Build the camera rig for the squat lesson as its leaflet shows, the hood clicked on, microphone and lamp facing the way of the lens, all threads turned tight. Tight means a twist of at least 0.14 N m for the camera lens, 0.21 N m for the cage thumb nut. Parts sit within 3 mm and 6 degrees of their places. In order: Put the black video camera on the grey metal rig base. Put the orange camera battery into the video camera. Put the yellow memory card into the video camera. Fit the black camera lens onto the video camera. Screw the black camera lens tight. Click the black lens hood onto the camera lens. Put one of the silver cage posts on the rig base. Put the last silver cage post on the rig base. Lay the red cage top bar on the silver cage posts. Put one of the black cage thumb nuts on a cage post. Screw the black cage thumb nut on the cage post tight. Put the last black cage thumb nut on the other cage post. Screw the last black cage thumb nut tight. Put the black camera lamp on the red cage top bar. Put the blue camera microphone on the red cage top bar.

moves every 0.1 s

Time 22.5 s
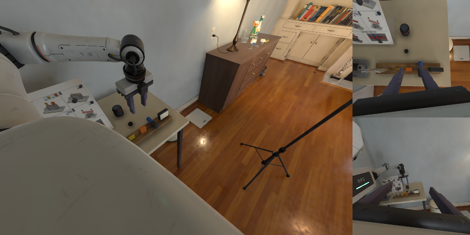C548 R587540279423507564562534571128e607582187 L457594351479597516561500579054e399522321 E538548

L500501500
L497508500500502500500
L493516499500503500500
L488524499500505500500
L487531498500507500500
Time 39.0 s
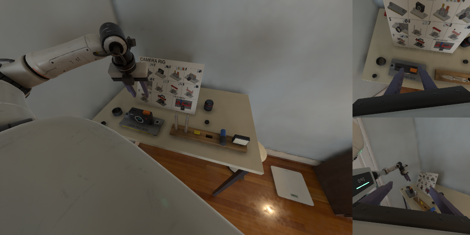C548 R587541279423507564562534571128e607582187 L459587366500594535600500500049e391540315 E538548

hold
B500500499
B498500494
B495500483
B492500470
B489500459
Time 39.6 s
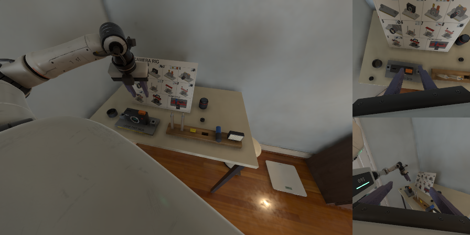C548 R587541279423507564562534571128e608582189 L459587366500594534600500500049e390540313 E538548

R501500499 L501500500 B487501449
L501500500 B484501440
R500500499 L501500500 B482501433
B481501429
R500500499 B480502425
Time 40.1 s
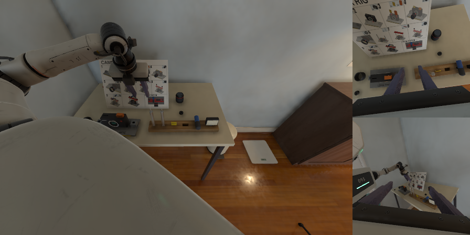C548 R588541279423507564562534571128e608582191 L459587366500594534600500500049e389538313 E538548

B480502424
L500500500 B480501425
B481501428
B483501433
B484501440
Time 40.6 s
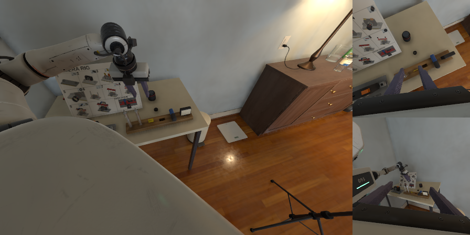C548 R588541279423507564562534571128e608582190 L459587366499594534600501500049e390538314 E538548

B486501449
L499500500 B489501458
B492500469
R500500502 B495500482
L500500500 B498500493
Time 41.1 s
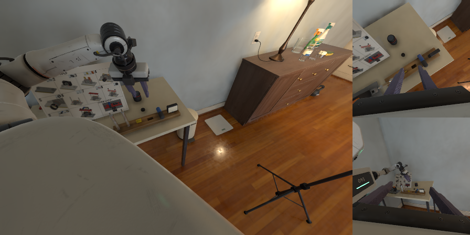C548 R588541279423507564562534571128e607582187 L459587366500594535600500500049e391539315 E538548

R499500501 L499500500
hold
hold
R500500500
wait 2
L499502500
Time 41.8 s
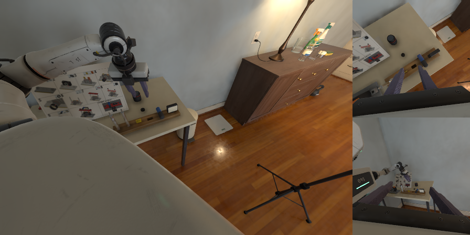C548 R587541279423507564562534571128e607582187 L459587366500594534600500500049e391540315 E538548

L496510498501497500500
L491521496503493500500
L485534495505489501500
L482544494507484501500
L481548494507481502500
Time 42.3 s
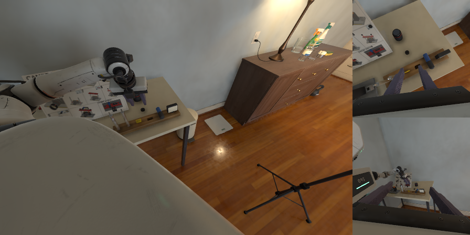C548 R587541279423507564562534571128e607582187 L453601364493591540599500517049e389553309 E538548

L483544494507480502500
L487533496506483501500e500497501
L492522497504488501500e501494505
L496511499502494501500e501497504
Le501499502
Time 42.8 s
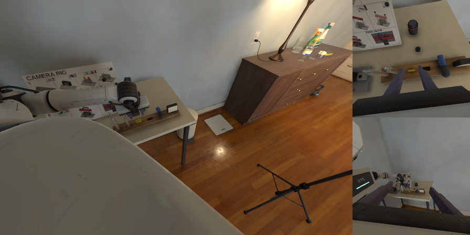C548 R587541279423507564562534571128e607582187 L447617362479587545591500542049e389553309 E538548

hold
hold
hold
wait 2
L499508502
L498516504
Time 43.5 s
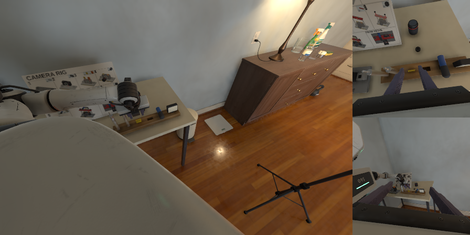C548 R587540279423507564562534571128e607582187 L447618362479587545591500542049e390553309 E538548

L497520505
L497521505499501499500
L498519505
L498515504
L500507503501500500500
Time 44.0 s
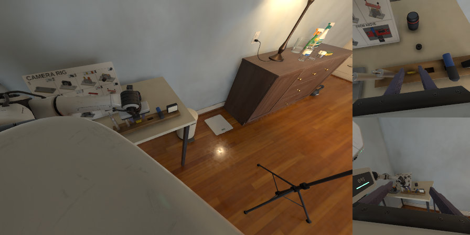C548 R587540279423507564562534571128e607582187 L445628365480588544591500541049e390557308 E538548

L500502501
hold
L500500500500500500460
L500500500500500500460
L500500500500500500460
hold
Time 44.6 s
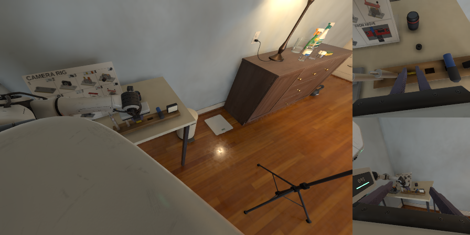C548 R587540279423507564562534571128e607582187 L445629365480587544591500542029e390557308 E538548

L500500500500500500470
hold
L500498500
L500488500
L500477500
L500473499
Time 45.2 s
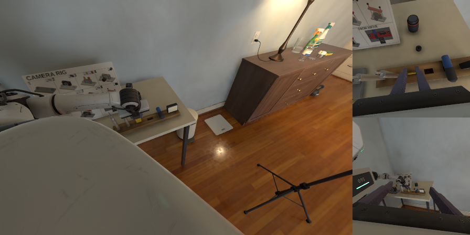C548 R587540279423507564562534571128e607582187 L445624365480587545591500541028e389555308 E538548

L500475499
L499485500
hold
hold
hold
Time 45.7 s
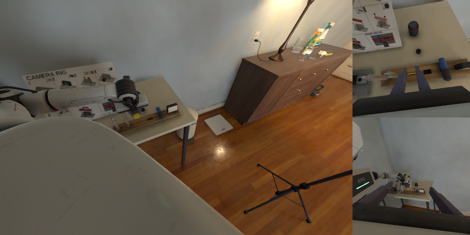C548 R587541279423507564562534571128e607582187 L445617365480587544591500541028e389553308 E538548

L499491503500502500500
L497479507500504500500
L494468509500507500500
L492460512500509500500
L491457513500509500500
